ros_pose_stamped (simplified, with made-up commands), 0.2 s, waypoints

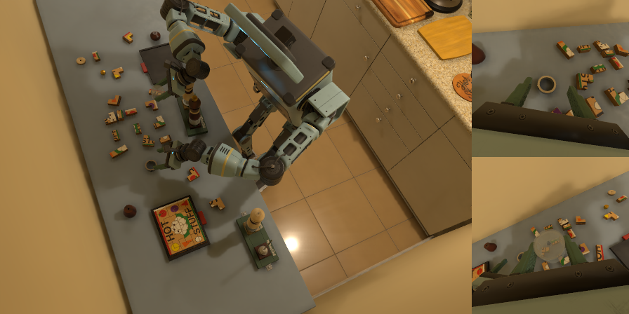R 546 -216 278, 66 -39 -64, -50 -86 0, 51. L 672 -55 83, 54 -55 -64, -71 -70 0, 70. Base. Camera 952 581 1514, -35 -28 -90, -77 63 10
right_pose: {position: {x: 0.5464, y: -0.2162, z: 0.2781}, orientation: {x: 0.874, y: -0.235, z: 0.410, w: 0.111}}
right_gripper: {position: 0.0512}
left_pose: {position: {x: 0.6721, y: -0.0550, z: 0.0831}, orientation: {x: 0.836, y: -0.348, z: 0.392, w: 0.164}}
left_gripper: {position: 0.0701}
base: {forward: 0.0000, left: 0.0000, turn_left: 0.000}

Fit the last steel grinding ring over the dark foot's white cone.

right_pose: {position: {x: 0.5463, y: -0.2161, z: 0.2782}, orientation: {x: 0.874, y: -0.235, z: 0.410, w: 0.111}}
right_gripper: {position: 0.0457}
left_pose: {position: {x: 0.6768, y: -0.0589, z: 0.0741}, orientation: {x: 0.836, y: -0.348, z: 0.392, w: 0.164}}
base: {forward: 0.0000, left: 0.0001, turn_left: 0.000}
